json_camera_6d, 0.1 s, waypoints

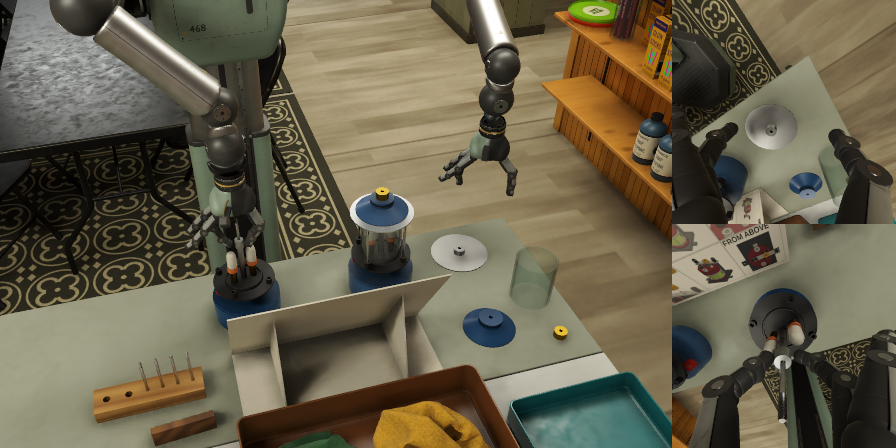R -206 34 1448, 2 78 63, -100 2 0, 22, tips 0 -21 145, 23 99 132, 0 19 146, -23 102 130. L 362 -96 1674, 2 78 62, 92 23 -32, 106, tips 0 63 145, 23 -102 129, 0 -61 147, -23 -101 131. Base. Camera 1146, -2 -78 -63
{"right": {"position": [-0.206, 0.034, 1.448], "rotation": [0.019, 0.629, -0.777, -1.000, 0.025, -0.004], "gripper": 0.022, "thumb": [0.000, -0.021, 0.145], "index": [0.023, 0.099, 0.132], "middle": [0.000, 0.019, 0.146], "ring": [-0.023, 0.102, 0.130]}, "left": {"position": [0.362, -0.096, 1.674], "rotation": [0.388, -0.581, 0.715, 0.921, 0.225, -0.317], "gripper": 0.106, "thumb": [0.000, 0.063, 0.145], "index": [0.023, -0.102, 0.129], "middle": [0.000, -0.061, 0.147], "ring": [-0.023, -0.101, 0.131]}, "base": [0.000, 0.000, 0.000]}

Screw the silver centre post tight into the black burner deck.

{"right": {"position": [-0.206, 0.035, 1.447], "rotation": [0.803, 0.364, -0.472, -0.596, 0.516, -0.616], "gripper": 0.022, "thumb": [0.000, -0.021, 0.145], "index": [0.023, 0.101, 0.130], "middle": [0.000, 0.018, 0.146], "ring": [-0.023, 0.103, 0.129]}, "left": {"position": [0.363, -0.095, 1.674], "rotation": [0.395, -0.574, 0.717, 0.919, 0.232, -0.319], "gripper": 0.106, "thumb": [0.000, 0.062, 0.145], "index": [0.023, -0.102, 0.129], "middle": [0.000, -0.060, 0.147], "ring": [-0.023, -0.103, 0.128]}, "base": [0.000, 0.000, 0.001]}
